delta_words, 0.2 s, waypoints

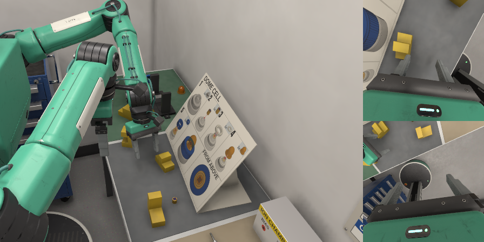R -158 519 610, 0 100 0, 15 0 -99, 110. L -72 759 814, 14 97 -22, -84 0 -55, 64. Camera 834, 4 60 80, 100 -7 0

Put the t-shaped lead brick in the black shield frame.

R right 1 down 1 tipaway 0 L right 30 up 9 away 8 tipaway 0
